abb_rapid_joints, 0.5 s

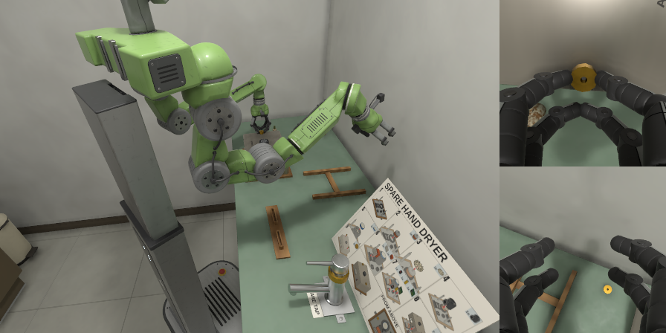R joints 20 -15 83 58 36 -98 114, 626 -368 318, 68 -15 -71, -21 -98 0, 54, tips 18 -35 147, 18 35 146, -18 35 146, -18 -35 147. L joints 6 16 64 15 40 -118 2, 607 248 128, 0 0 -100, -84 54 0, 19, tips 19 18 146, 18 -17 146, -18 -7 144, -18 3 143. Torso joints 774. Base. Camera -230 -743 807, 49 65 -58, 76 -64 -8
T_ROB_R: MoveAbsJ [19.8,-14.8,82.6,58.4,35.7,-98.5,113.7], vmax, fine, tool0;
T_ROB_R: g_MoveTo 54.1;
T_ROB_R: Set_thumb [18.0,-34.8,146.7];
T_ROB_R: Set_index [18.4,35.4,146.2];
T_ROB_R: Set_middle [-18.4,35.3,146.3];
T_ROB_R: Set_ring [-18.4,-35.0,146.6];
T_ROB_L: MoveAbsJ [5.5,16.4,64.2,15.1,39.6,-117.6,1.7], vmax, fine, tool0;
T_ROB_L: g_MoveTo 19.0;
T_ROB_L: Set_thumb [18.5,17.9,145.9];
T_ROB_L: Set_index [18.4,-17.1,145.7];
T_ROB_L: Set_middle [-18.4,-6.7,143.5];
T_ROB_L: Set_ring [-18.4,3.1,143.3];
Set_torso [774.4];
Set_base [0.0,0.0,0.0];

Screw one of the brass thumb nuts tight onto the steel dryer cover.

T_ROB_R: Set_thumb [18.0,-35.4,146.8];
T_ROB_R: Set_index [18.4,35.9,146.2];
T_ROB_R: Set_middle [-18.4,35.8,146.3];
T_ROB_R: Set_ring [-18.4,-34.9,146.6];
T_ROB_L: MoveAbsJ [3.5,18.8,55.5,24.4,42.4,-122.1,-62.2], vmax, fine, tool0;
T_ROB_L: g_MoveTo 4.0;
T_ROB_L: Set_thumb [18.4,-6.6,134.2];
T_ROB_L: Set_index [18.4,16.7,127.9];
T_ROB_L: Set_middle [-18.4,20.1,127.7];
T_ROB_L: Set_ring [-18.4,-23.5,126.5];
Set_base [-0.2,-0.1,0.0];
